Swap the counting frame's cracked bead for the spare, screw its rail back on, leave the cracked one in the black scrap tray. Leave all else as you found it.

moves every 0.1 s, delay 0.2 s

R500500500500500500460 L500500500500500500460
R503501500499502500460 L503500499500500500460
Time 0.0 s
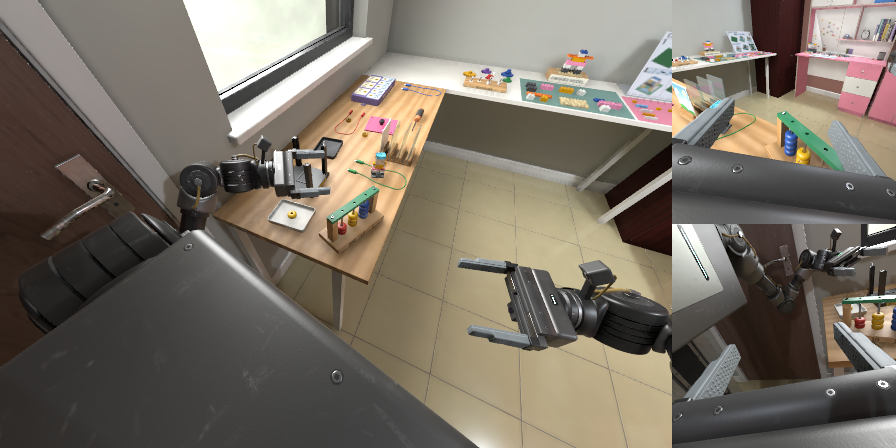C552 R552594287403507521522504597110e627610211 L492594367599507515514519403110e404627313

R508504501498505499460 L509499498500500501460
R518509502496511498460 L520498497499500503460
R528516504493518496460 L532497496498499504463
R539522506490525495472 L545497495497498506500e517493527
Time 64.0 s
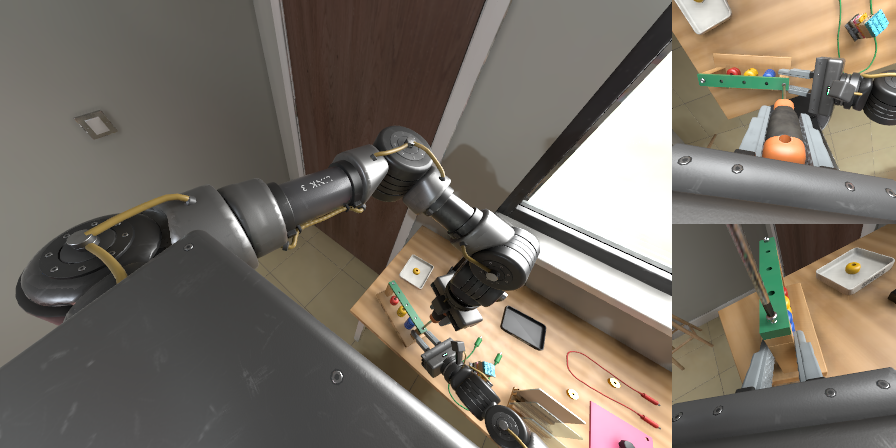C552 R565701297463547580591500542024e603632191 L565655295501600500535500406032e523562332

L500502501500437501500e502500498
L499502501500437501500e501501499
L499502501500436500500e500499500
L499502500501437500500e500502499
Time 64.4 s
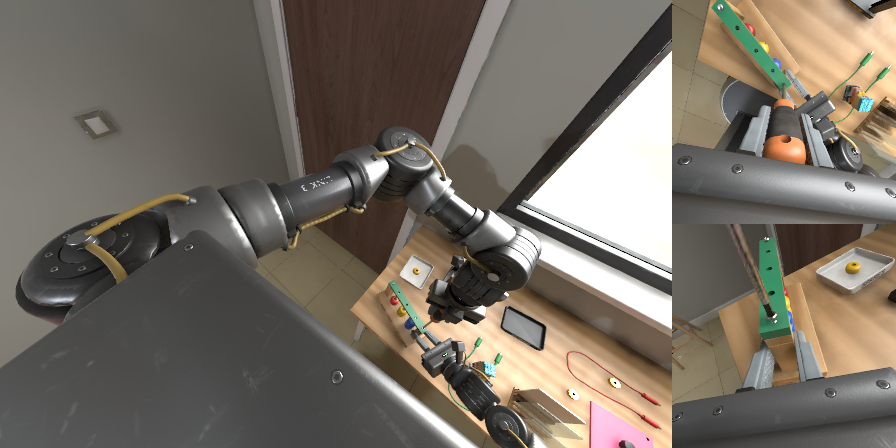C552 R565701297463547580591500542024e603632190 L566654295500600500593500463032e523562331

L499502500501437501500e502500497
L499502501500437501500e502502498
L499502501500449501500
L499502501500471501500
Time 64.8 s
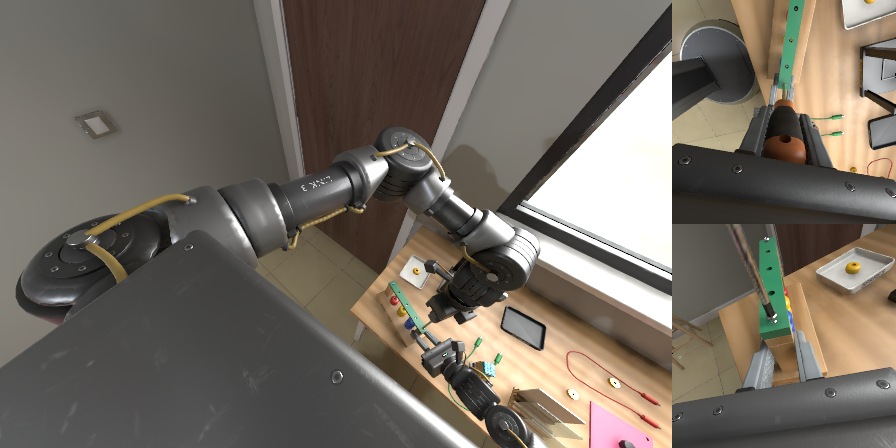C552 R565701297463547580591500542024e603632191 L566655295501600500590499545032e523562331

hold
hold
hold
L499498501
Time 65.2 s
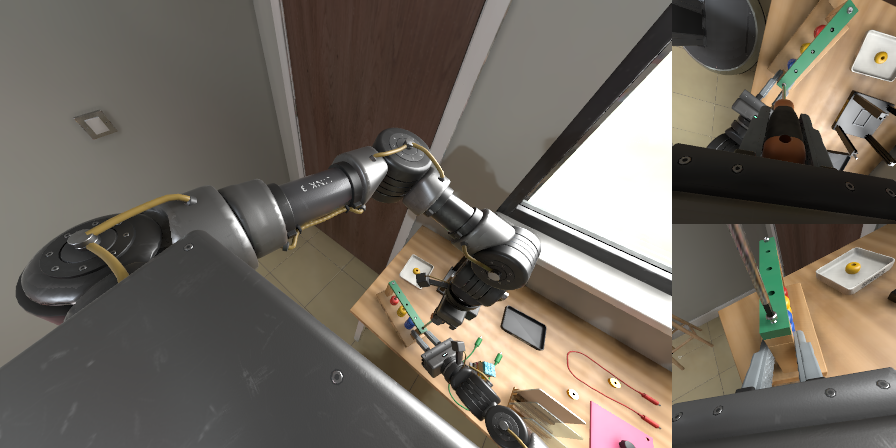C552 R565701297463547580591500542024e603632190 L566654295500600500561500579032e523563331

L499493501e502490499
L499485501e503477499
L499479500501501500500
L499482501500507500500
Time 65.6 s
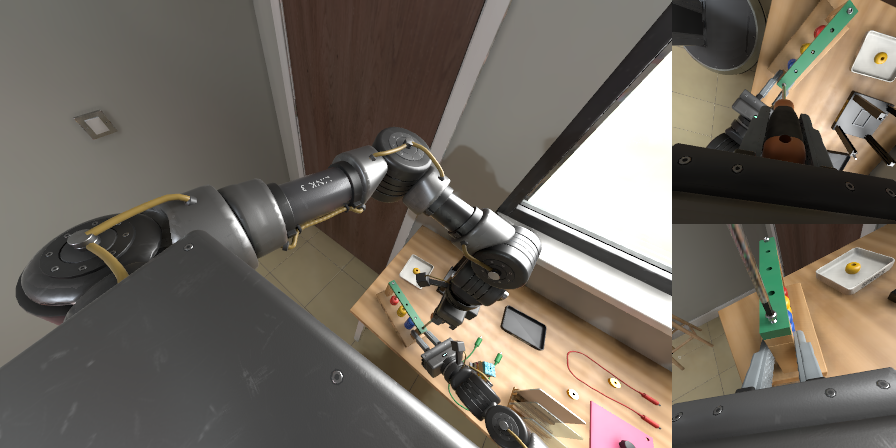C552 R564701297463547580591500542024e603632190 L565654295500600500561500579032e523562332

L498489504500515500500
L496496510500527500500
L494499513500538500500
L492500516500548500500
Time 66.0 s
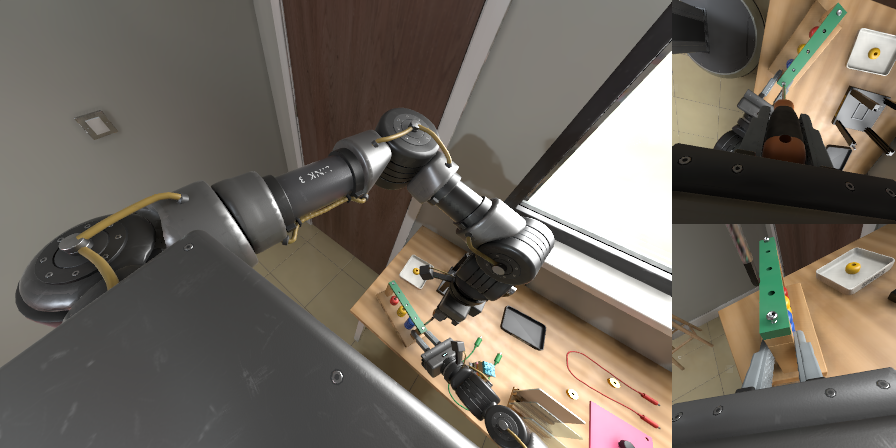C552 R565701297463547580591500542024e603632191 L565648296500600500568500574033e523554332

L491500518500555500500
L491500519500558500500
L491501519500558500500
L491501519500559500500
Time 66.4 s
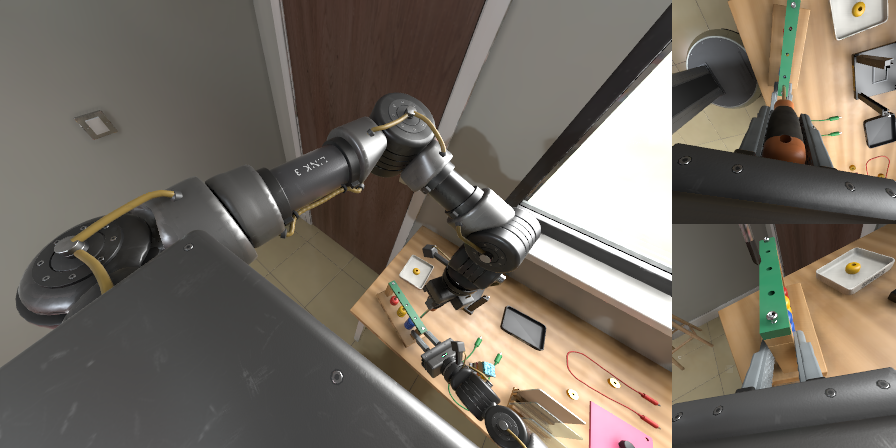C552 R565701297463547580591500542024e603632190 L562648301500600500598500522033e521550335

L491501519500559500500
L491500519500559500500
L491501518500559500500e494483504
L491501519500559500500e494481503
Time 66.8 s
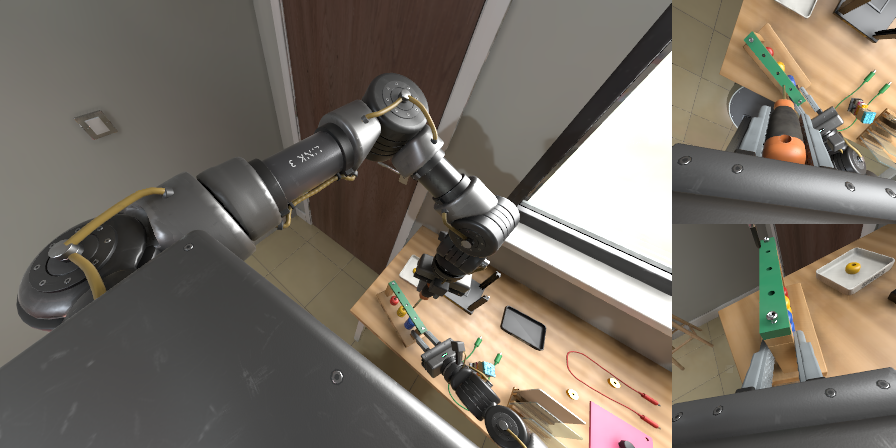C552 R565701297463547580591500542024e603632190 L559648309500600500584500446033e517545339

L491501519500558500500
L491500519500559500500e492490506
L491500519500559500500e488497511
L490501519500558500500e486504514
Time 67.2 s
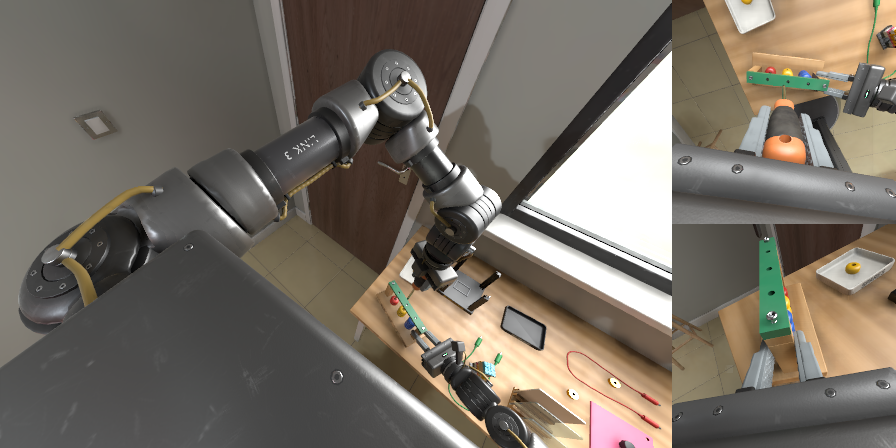C552 R565701297463547580591500542024e603632190 L556648316500600500521500402033e515538340

L490501519500559500500e487505513
L491501519500560500500e486504513
L491501518500559500500e487501511
L492501517500553500500e487504511
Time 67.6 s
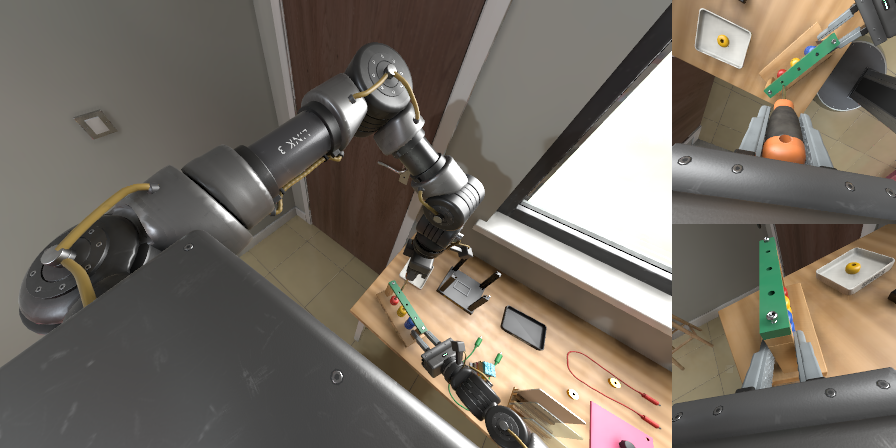C552 R565701297463547580591500542024e603632190 L552649323500600500446500416033e510538345

L494500515500545500500
L495500511500533500500
L497500507500522500500
L498500502500511500500
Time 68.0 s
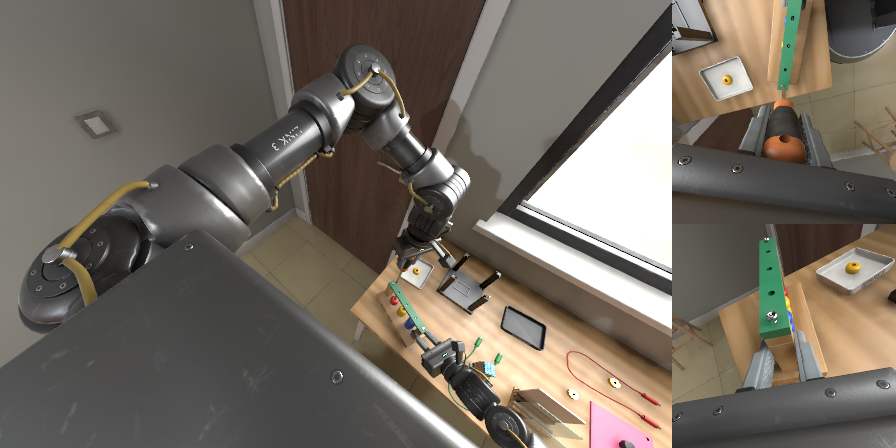C552 R565701297463547580591500542024e603632190 L549649330500600500404500473033e505539349

L499500501
hold
hold
L500503499
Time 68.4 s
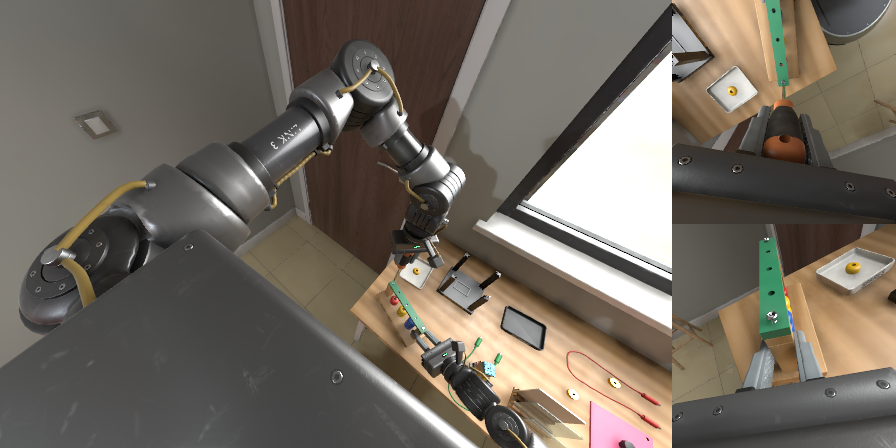C552 R565701297463547580591500542024e603632190 L548649332500600500400500493033e505538349

L501506499e498509503
L501508499e499515503
L501508500e498515504
L500508500
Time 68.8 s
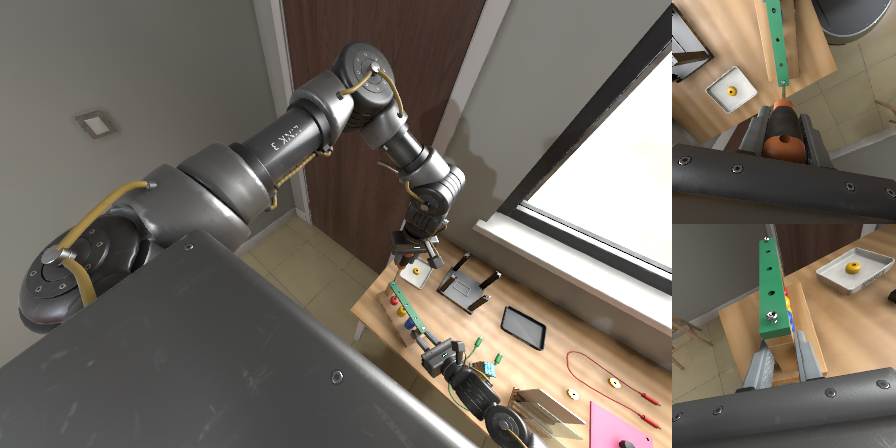C552 R565701297463547580591500542024e603632190 L548650332500600500400500493033e505540349

L500508500
L500507500
L500506500500498499500
L500504500500483499500
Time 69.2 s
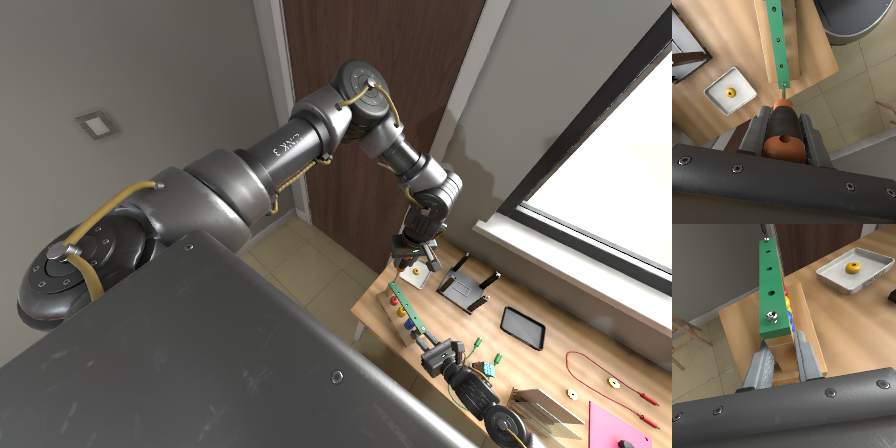C552 R565702297463547580591500542024e603632191 L549654332500600500400500493033e505545350

L500503500500466500500
L501502500500456500500
L500502500500454499500
L500502500500453499500
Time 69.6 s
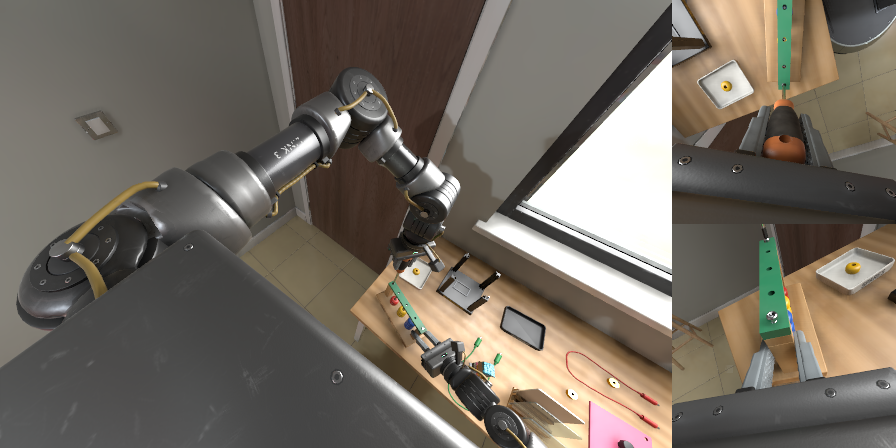C552 R565702297463547580591500542024e603632191 L549656332500600500404500472032e504548351

L500503501500453499500
L501503501500453499500
L500504501500454499500
L500504501500453499500
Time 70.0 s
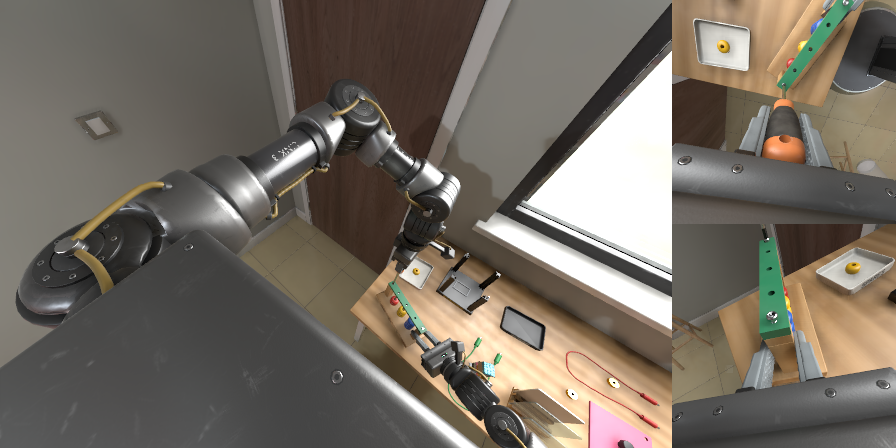C552 R565702297463547580591500542024e603632191 L549656332500600500439500421032e502553352

L500504501500453499500
L500504501500448500500e498511501
L500504501501444500500e499507500
L500504501501441500500e497510501
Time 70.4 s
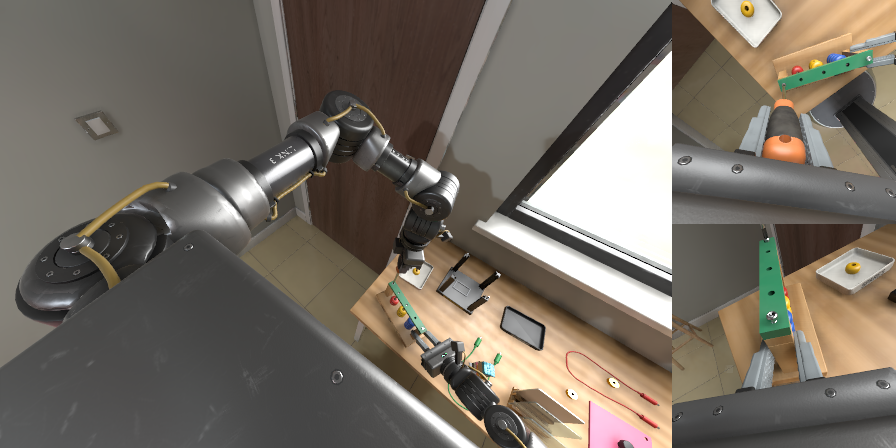C552 R565702297463547580591500542024e603632191 L549656332500600500497500400032e500557354

L500504501501440500500e496514501
L500504502500440499500e495515502
L499504502500440499500e497512501
L499504501501440499500e500504500
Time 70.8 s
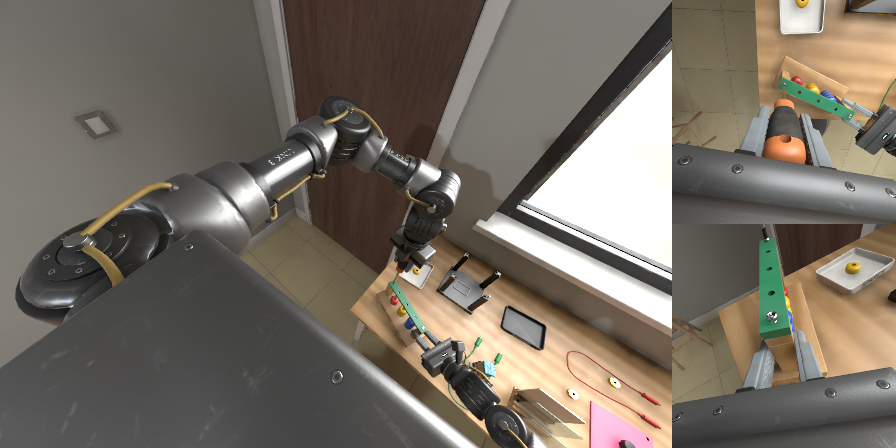C552 R565701297463547580591500542024e603632191 L549655332499600500568500426032e499560354

L499504501501440500500e502501499
L499504501501439500500e499503500
L499504501500440500500e500503500
L499504501500440500500e500502500
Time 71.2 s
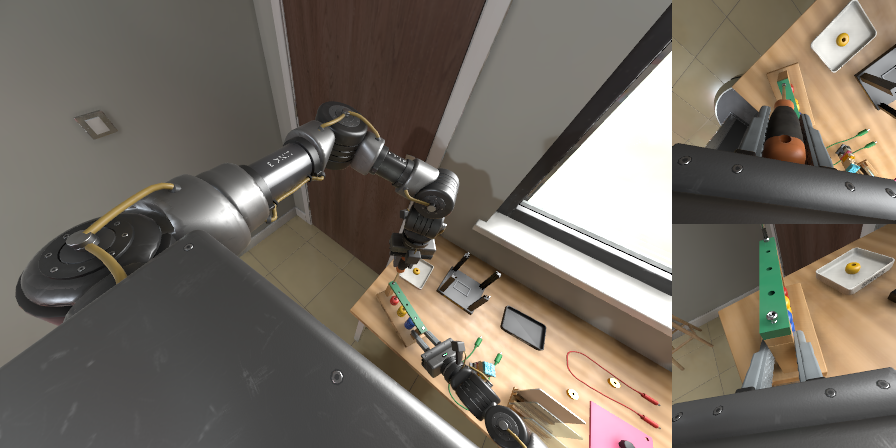C552 R565701297463547580591500541024e603632191 L549655332500600500600500497032e499562354

L499504501500440500500e503499499
L499504500501440500500e501505499
L499504500500440500500e502503499
L499504500500439500500e499504500
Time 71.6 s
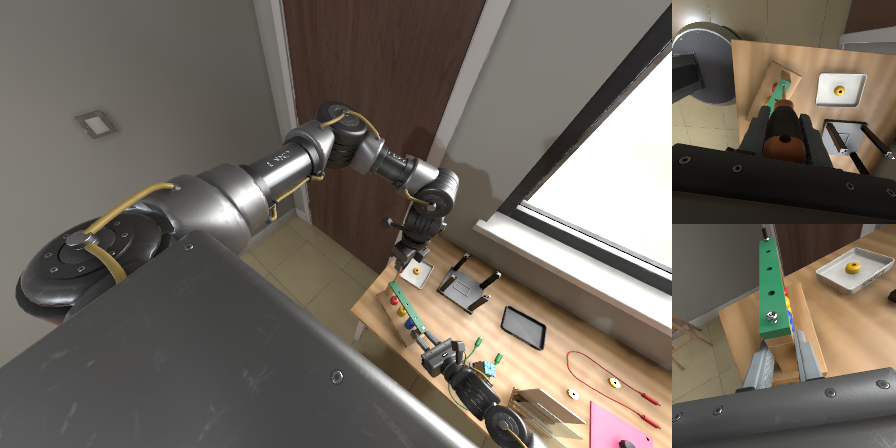C552 R565701297463547580591500541024e603632191 L549655332500600499571500570032e498561354

L499504500500443500500e499504500
L499504500500462500500e500502500
Le500501500
hold
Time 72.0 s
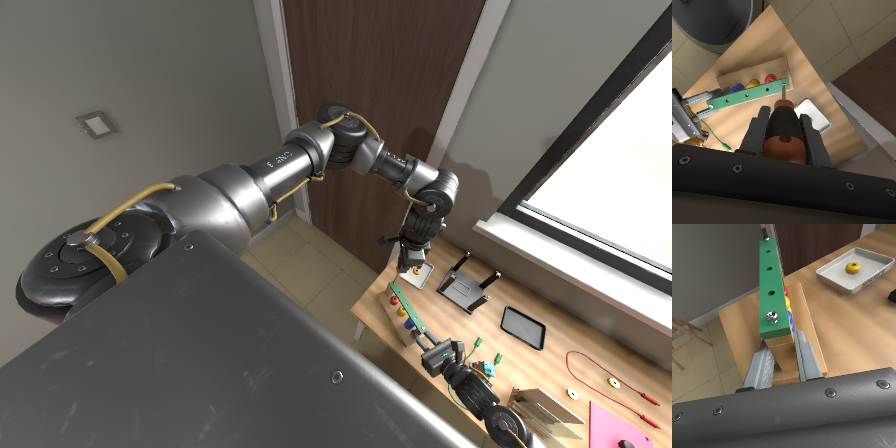C552 R565701297463547580591500542024e603632191 L549656332500600500499500600032e498562354

L500504500500500500500
hold
L499502501500503500500
L499497501500509500500
L499494501500524500500
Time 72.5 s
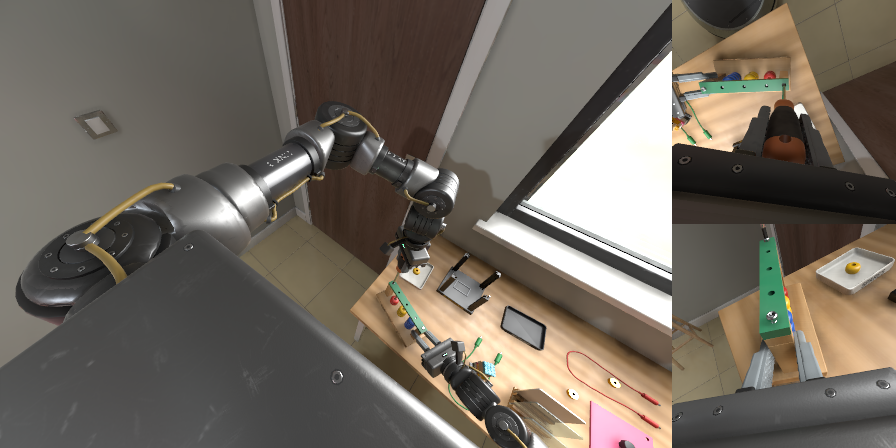C552 R565701297463547580591500542024e603632191 L549655332500600500484500599032e498562354

L499495501500544500500
L500497500500559500500e505484498
L500499500500564500500
L501499500501565500500
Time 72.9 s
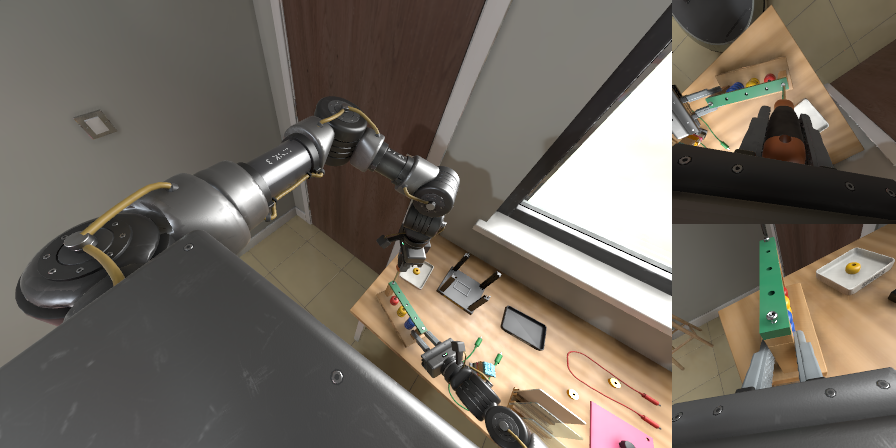C552 R565701297463547580591500542024e603632190 L548654332500600500515500599032e498559354

L500500500500565500500e508484497
L500499500500566500500
L500499501500566500500
L500500500500566500500
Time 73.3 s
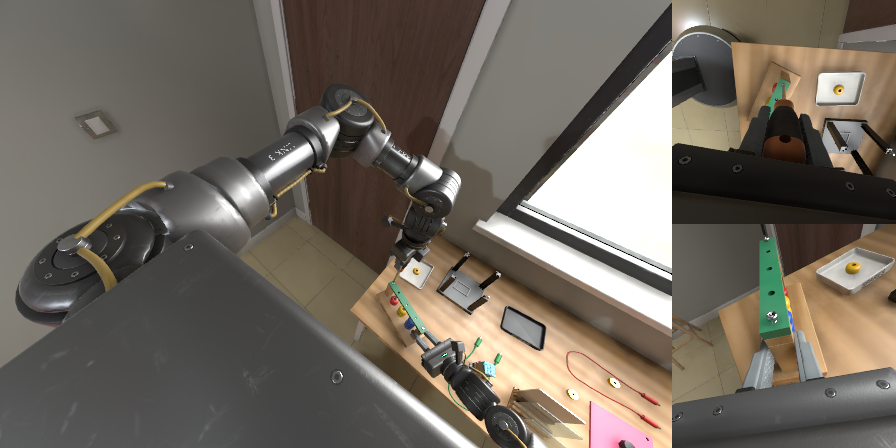C552 R565701297463547580591500542024e603632190 L548654332500600500585500552032e501553353

L500500500500566500500e509482493
L500500500500566500500
L500499501500566500500e503491497
L500500499500566500500
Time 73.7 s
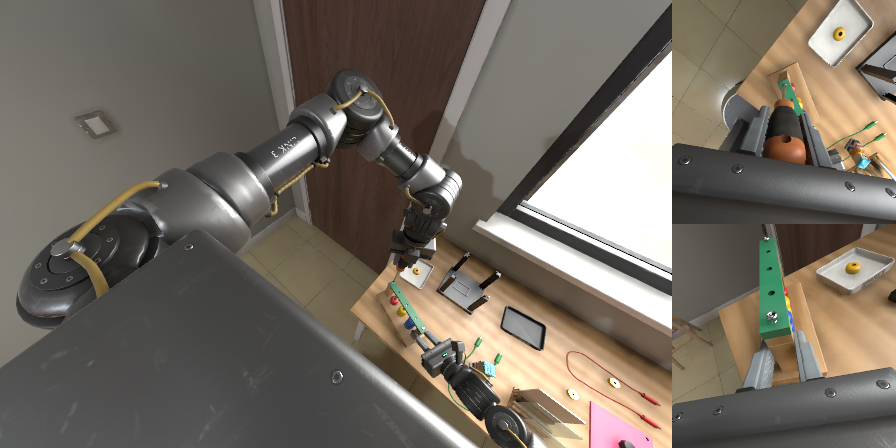C552 R565701297463547580591500542024e603632190 L548654332499600500594501466032e504548351

L500499500500566500500e500500500
L500499500500566499500e500500500
L500500499500566500500e498501502
L499501500500566500500e499502501
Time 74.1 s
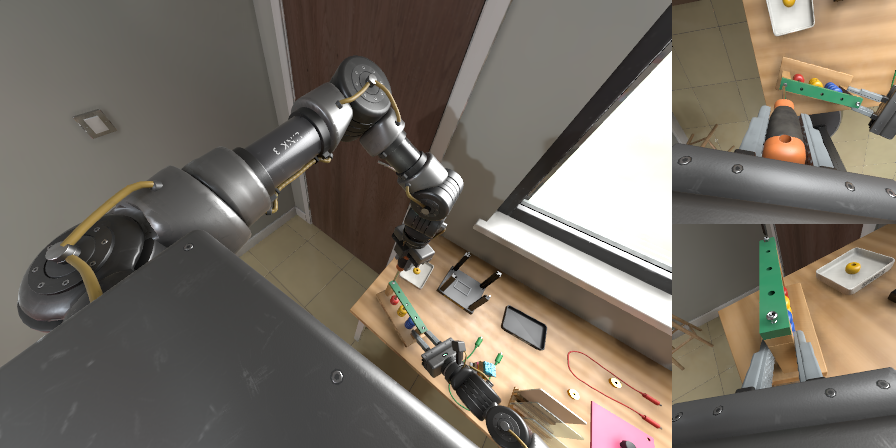C552 R565701297463547580591500542024e603632190 L549653332500600501533501406032e505544349

L500499500500566500500e500498500
L500500500500566500500e499501501
L500500499500566500500e500500500
L499500499500560500500e499501501
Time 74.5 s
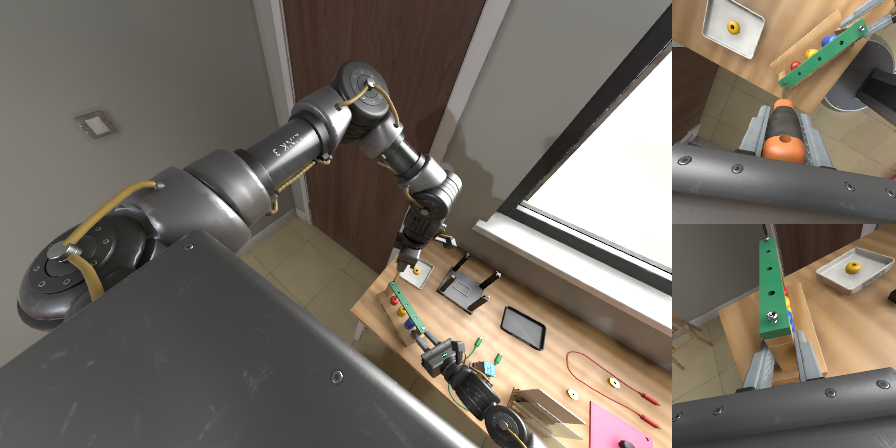C552 R565701297463547580591500542024e603632190 L549654332500600500447500415032e505545350

L499500500500549500500
L499501500500533500500
L500503500500517500500
L500504500
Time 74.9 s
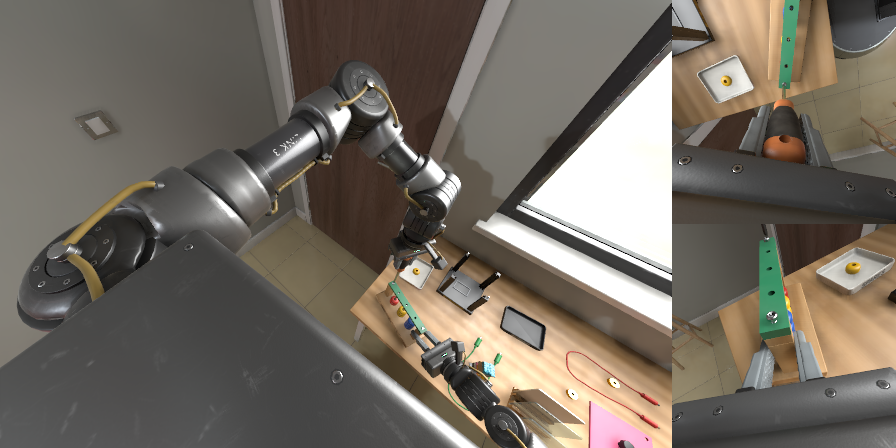C552 R565702297463547580591500542024e602632191 L548655332501600500402501478032e505545350

L500505500
L500505500500486500500
L500503500500463500500
L500504501500444500500
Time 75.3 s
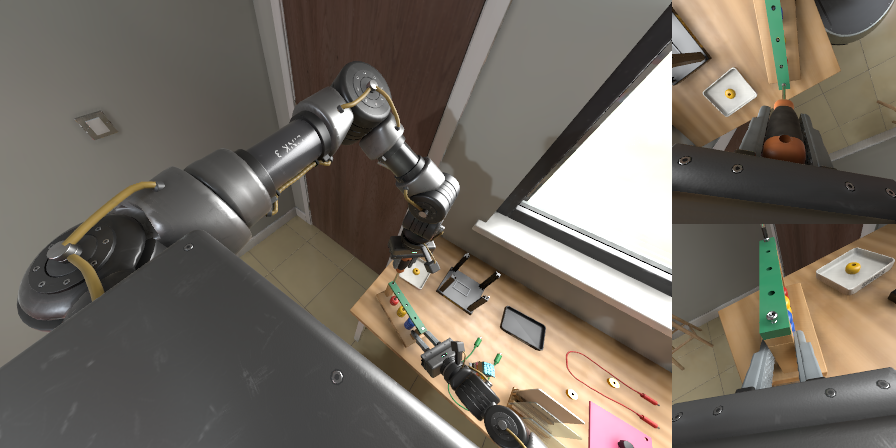C552 R565702297463547580591500542024e602632191 L548656332500600500400500493032e505545350

L500503501500436499500
L500503501500435499500
L500503501500434499500
L500503502500435499500
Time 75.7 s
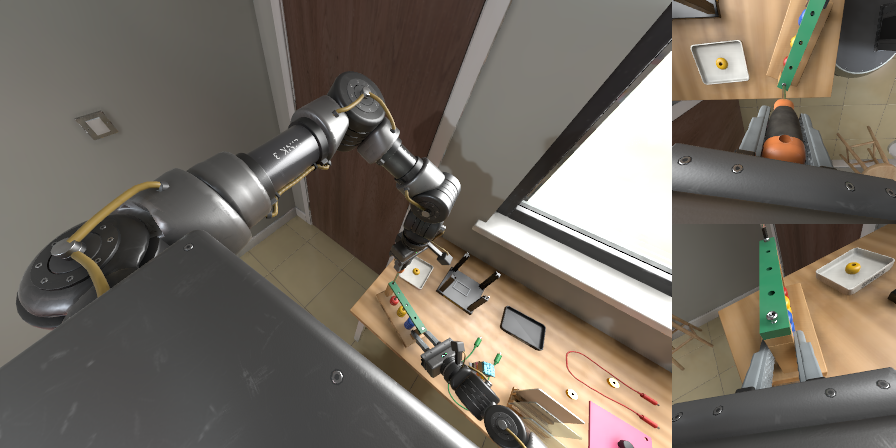C552 R565702297463547580591500542024e602632191 L549656332500600500422500437032e503550351

L500503501501434500500
L500503502501434500500e496515502
L500503502501434499500e496511502
L499503502501434499500
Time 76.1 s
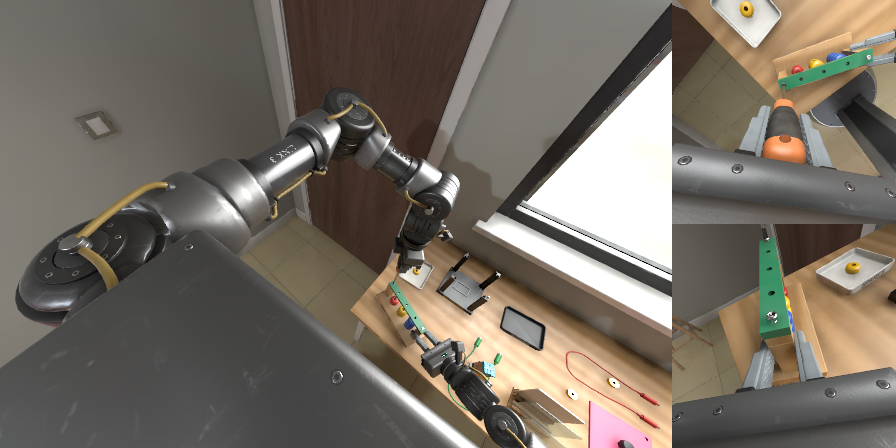C552 R565702297463547580591500542024e603632191 L549656332500600500498500400032e501556353

L499503501501435500500
L499503502501435500500e496513501
L499503502501434500500e499506500
L499503502501434500500e500503500
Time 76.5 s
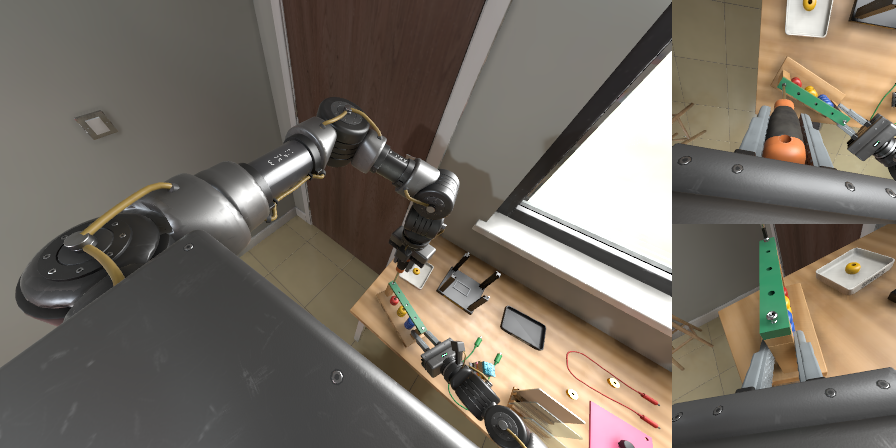C552 R565701297463547580591500542024e603632191 L549655332500600500576500434032e499561354

L499503501501434500500e500500500
L499503501501434500500
L499504501501435500500e502500499
L499504501501435500500e499502500
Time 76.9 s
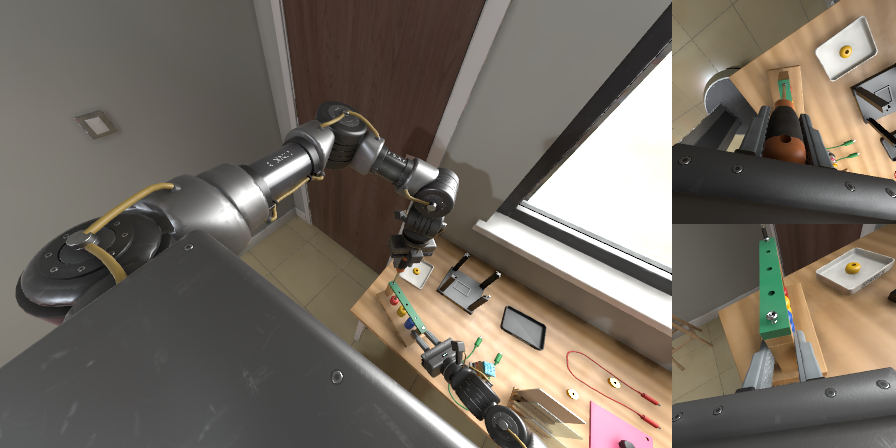C552 R565701297463547580591500541024e603632191 L549655332500600499599500516032e498561355

L499503501501435500500e502499499
L499503501500434500500e500504500
L499503501500434500500e500499500
L499503501500447500500
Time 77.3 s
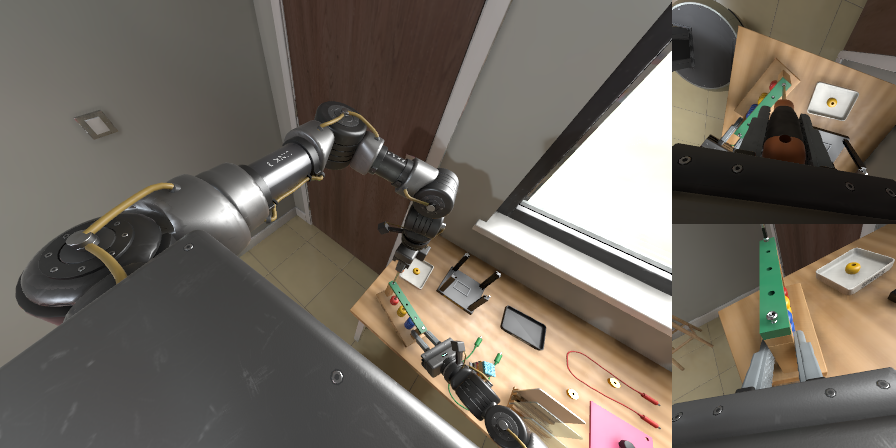C552 R565701297463547580591500541024e603632191 L549655332500600500551500586032e498562355

L499503501500471500500
hold
hold
hold
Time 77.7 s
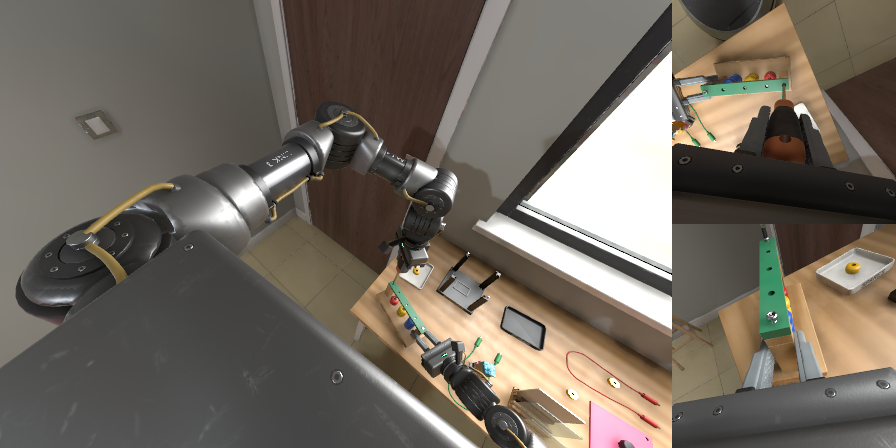C552 R565701297463547580591500541024e603632191 L548655332500600499486501599032e498562355

L499499500501505501500
L499495500501514501500e503490499
L499494501501534500500e505485499
L499496501501552500500e506482498
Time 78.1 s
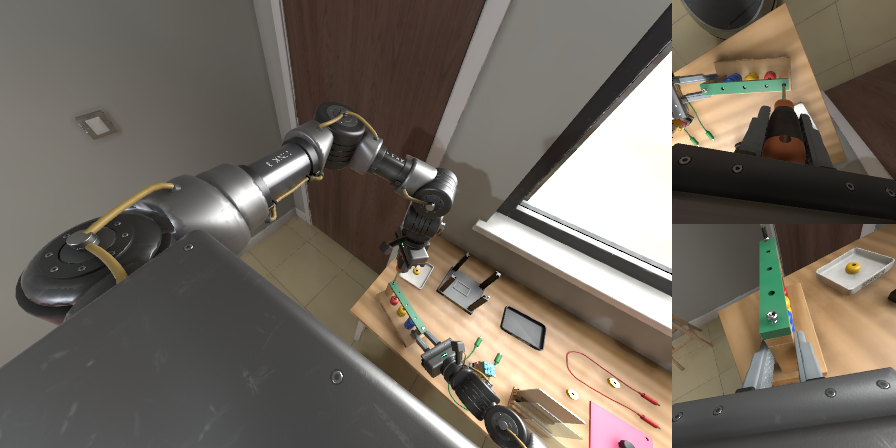C552 R565701297463547580591500542024e603632191 L548655332500600499489501599032e497562355

L500499500500563500500
L500499500500566500500
L500500500500565500500
L500499500500566500500e507483496
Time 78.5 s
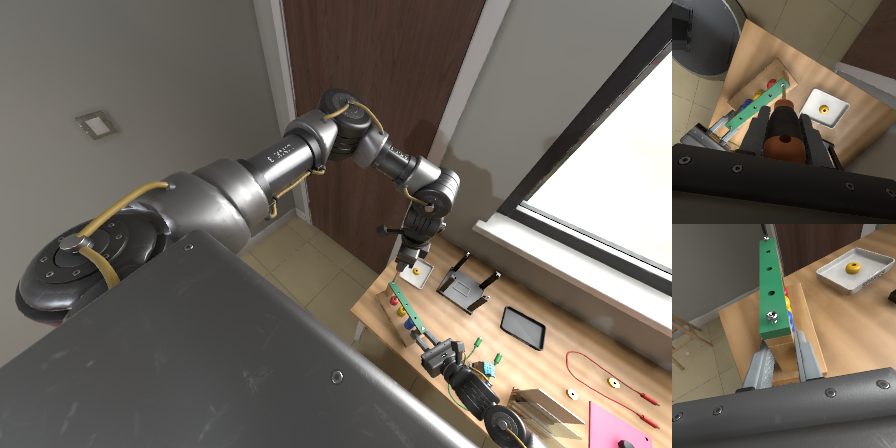C552 R565702297463547580591500542024e603632191 L548654332500600500555500584032e499556354

L500499500500566500500
L501499501500567500500
L501499500500566500500e509483493
L500500500500566500500
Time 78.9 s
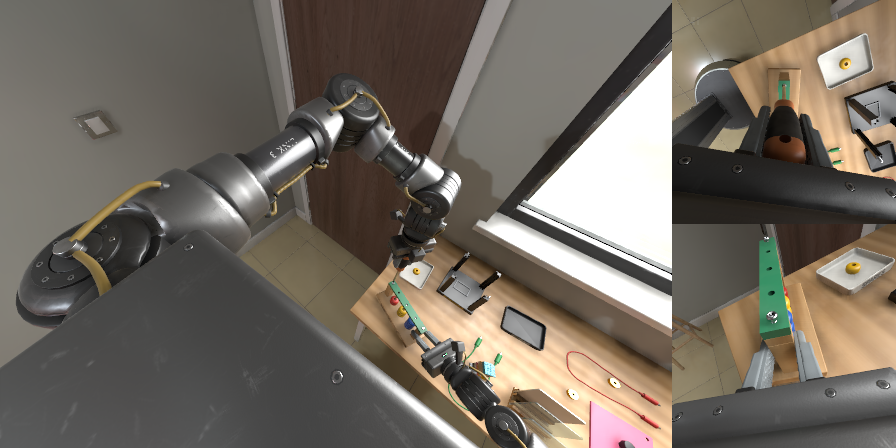C552 R565701297463547580591500542024e603632190 L548654332500600500599500510032e502550352

L500499500500566500500e506490495
L500500499500566500500
L500499500500566500500e500500500
L500500500500566499500e498501501
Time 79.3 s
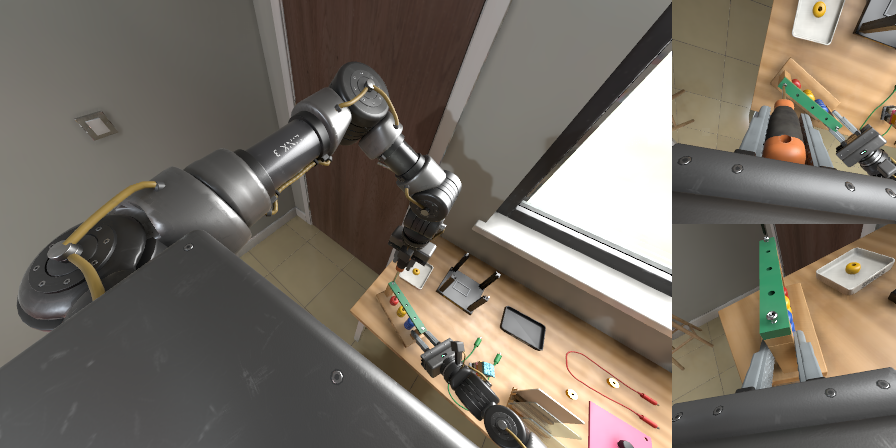C552 R565702297463547580591500542024e602633191 L548655332500600500571500429032e505546350

L500500500500565500500e497501502
L500500500500566500500e500501500
L500499499500567500500e499499501
L499500499500567500500e499501501
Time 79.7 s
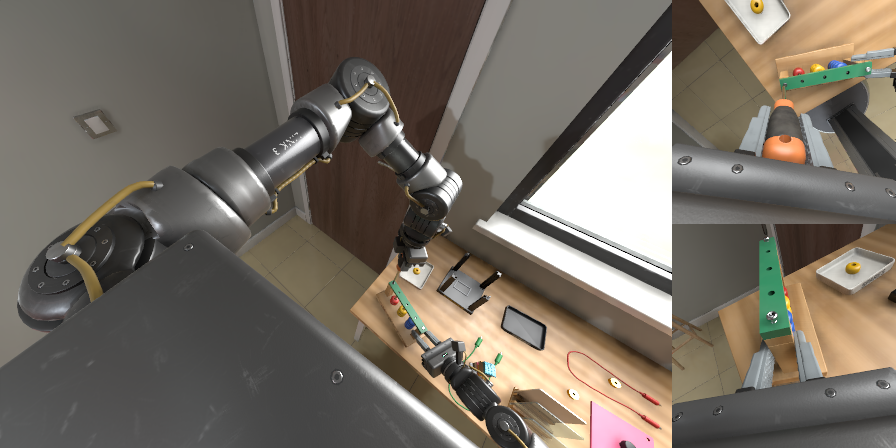C552 R565700297463547580591500542024e603632190 L549653332500600500490500401032e505544350

L499500500500566500500e501499499
L500499500500564500500e499501501
L500500500500555500500
L499501499500542500500
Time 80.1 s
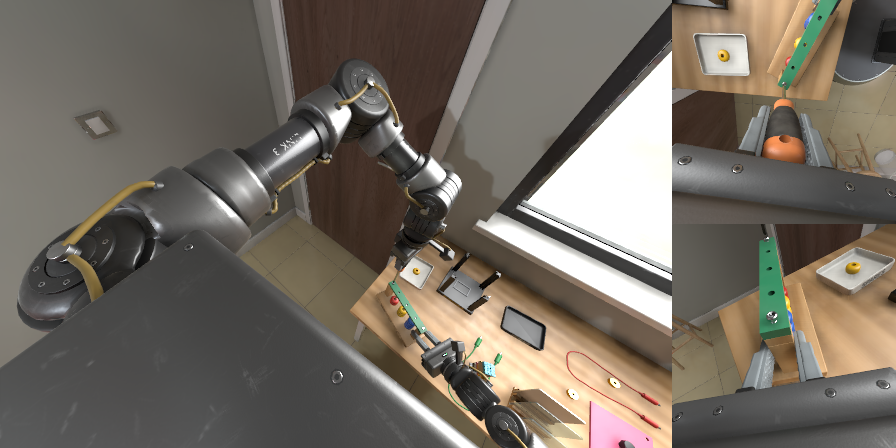C552 R565701297463547580591500542024e603632190 L549654332500600500416500446032e505545350

L499502500500525500500
L500503500
L500505500
L500505500500496500500
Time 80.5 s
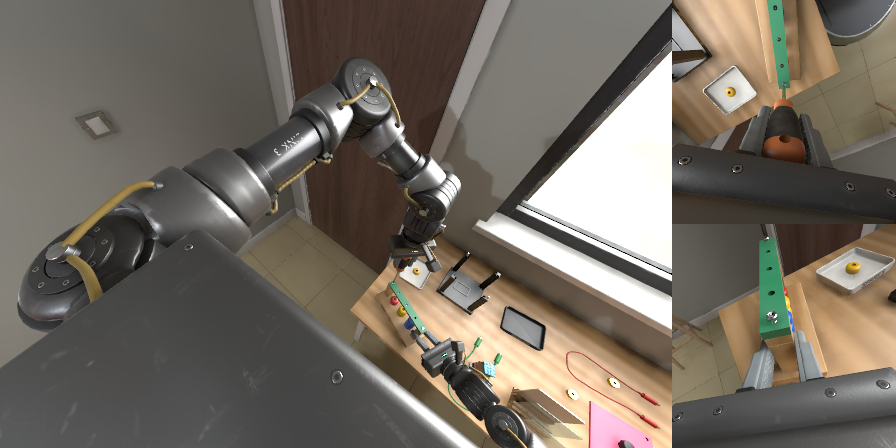C552 R565701297463547580591500542024e603632191 L548655332500600500400500493032e505544350

L500504501500476500500
L500503501501453500500
L500503501501438500500
L500503501500435499500
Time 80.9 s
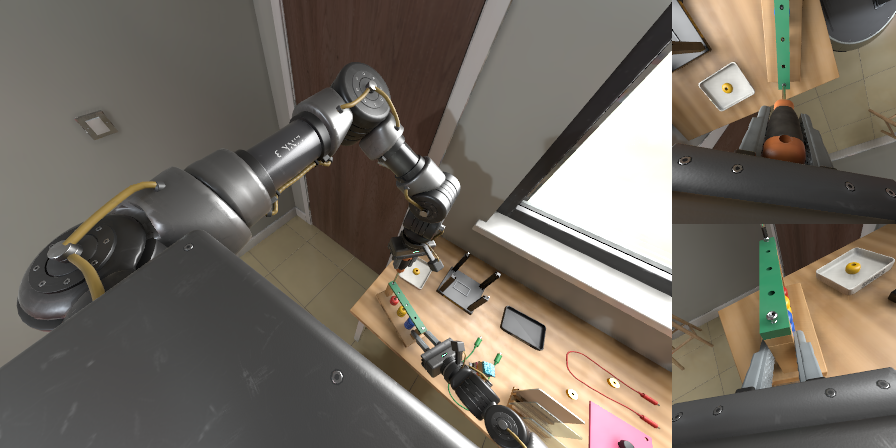C552 R565702297463547580591500542024e603632191 L549656332500600500403500474032e505546350

L500503502500435499500
L500503502500434499500
L500503501501433500500
L500503501501434500500e494515503
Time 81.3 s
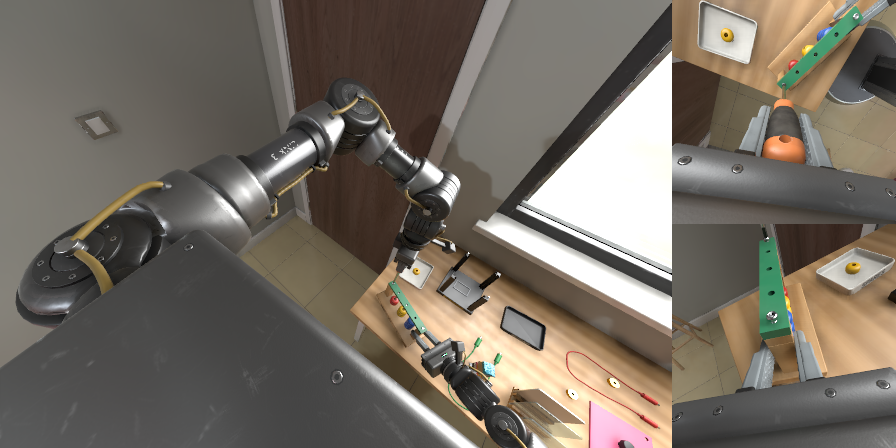C552 R565701297463547580591500542024e603632191 L549656332500600500456499410032e502552352

L500503502501434500500
L499503502501434499500e497511502
L499503502501434499500
L499503502501434500500
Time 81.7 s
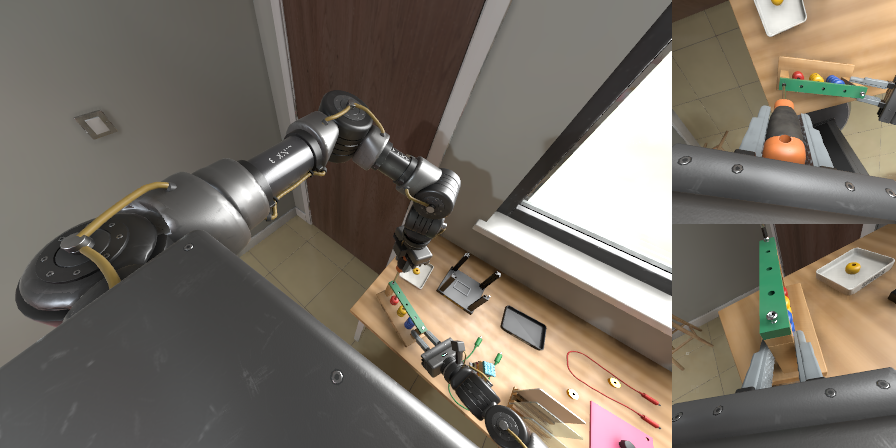C552 R565701297463547580591500542024e603632191 L549655332499600499540500409032e500557354

L499503502501435500500e496513501
L499503502501434500500e499505500
L499503501501435500500e499503500
L499503501501434500500e502500499
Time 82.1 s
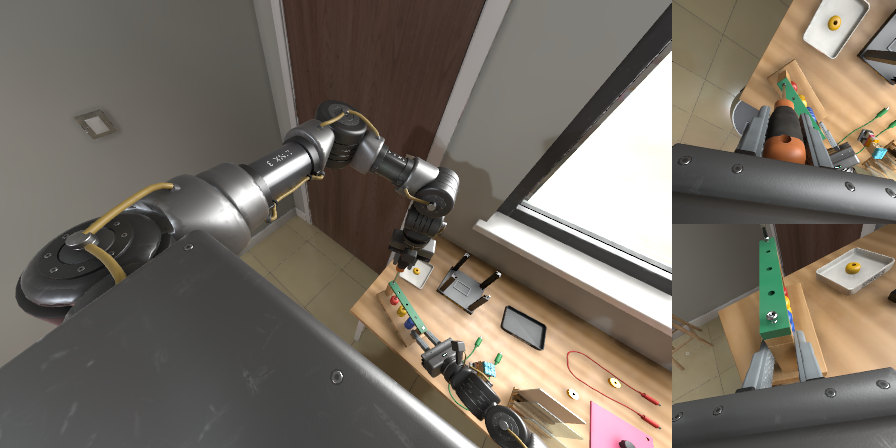C552 R565701297463547580591500542024e603632190 L549655332500600499596500472032e498561354

L499503501501434501500e501502499
L499503501501434501500e501500499
L499503501501434501500e501504499
L499503501501434500500e500499500
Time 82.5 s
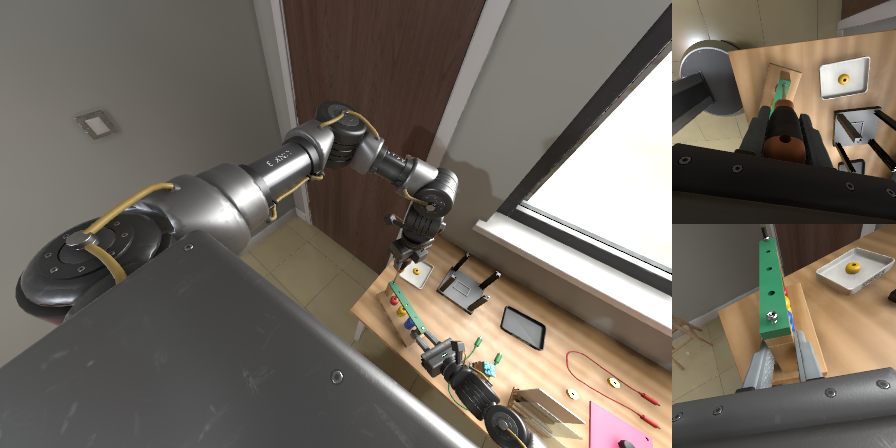C552 R565701297463547580591500542024e603632191 L549655332500600499583500556032e498562355

L499503501501433500500
L499503501500438500500e500500500
L499503501500459500500
L499503501500481500500e503496499
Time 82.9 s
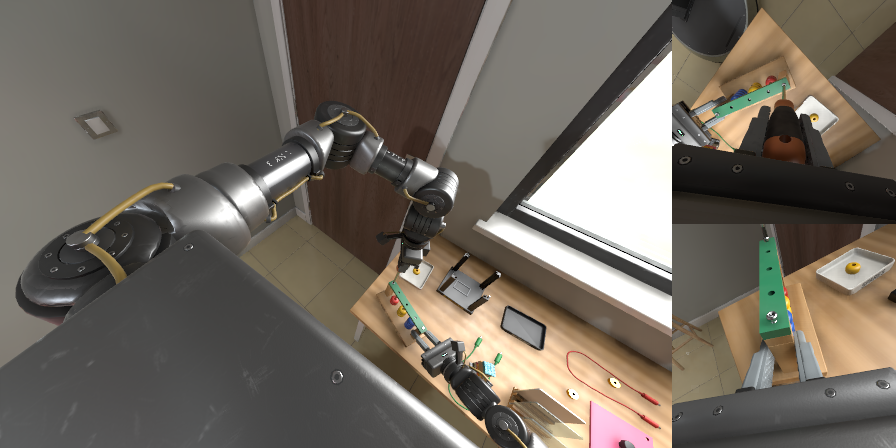C552 R565701297463547580591500542024e603632191 L549655332500600500511500599032e498562355

hold
hold
hold
L499499501501505500500
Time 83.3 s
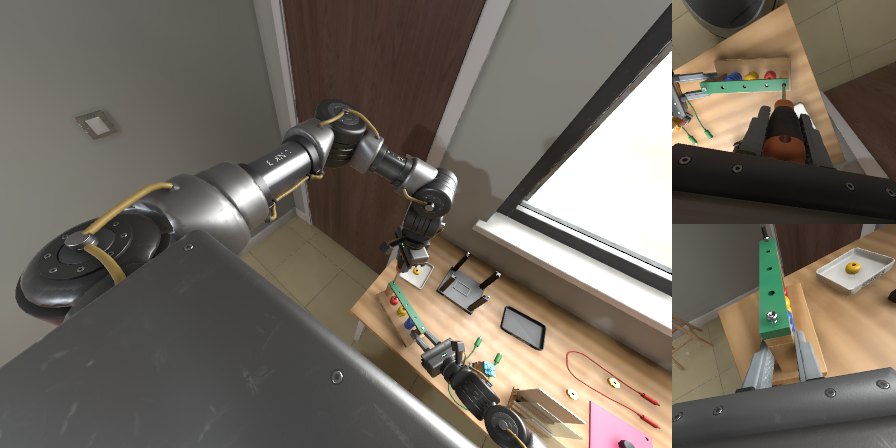C552 R565701297463547580591500542024e603632191 L548655332500600499485501599032e498561355

L499495501501514500500
L499494501501534501500
L499496501501552501500
L500499500500563500500e507482497
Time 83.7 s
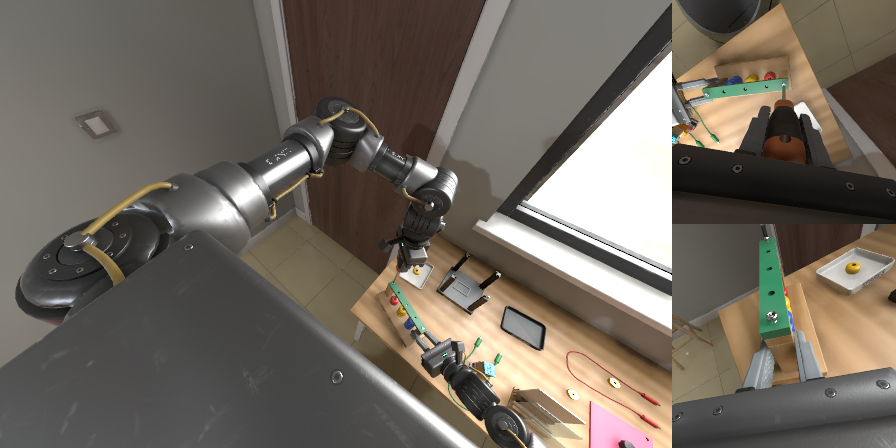C552 R565701297463547580591500542024e603632190 L548654332501600500497500600032e498560355

L501499501500565500500
L500499500500566500500
L500499500500566500500
L500499500500565500500
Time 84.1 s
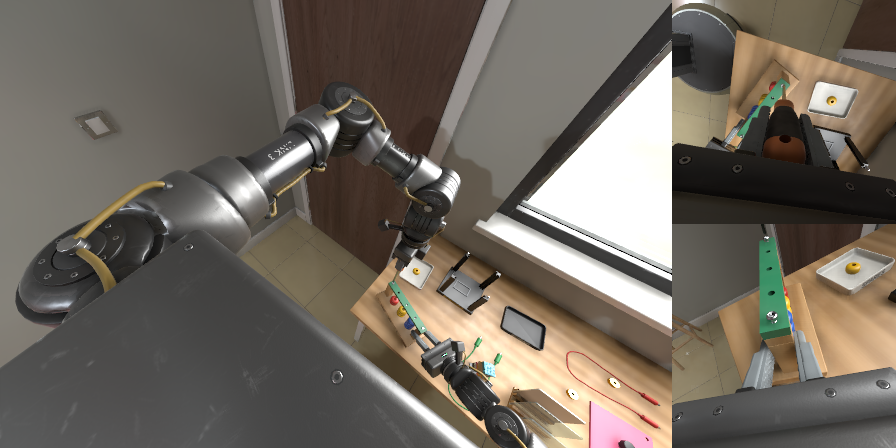C552 R565701297463547580591500542024e603632191 L548654333500600500572500569032e500554354

L500500500500565500500e508482494
L500500500500566500500
L500500500500566500500
L500499500500566500500e502494498
